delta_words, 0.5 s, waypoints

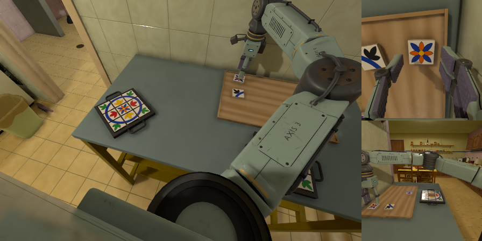R 277 450 589, 0 100 0, 36 0 93, 58. Base. Head 20 55. Camera 511, 0 82 57, 100 0 0

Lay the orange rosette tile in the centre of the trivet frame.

R right 1 down 29 tipaway 0 close 21 B500500500
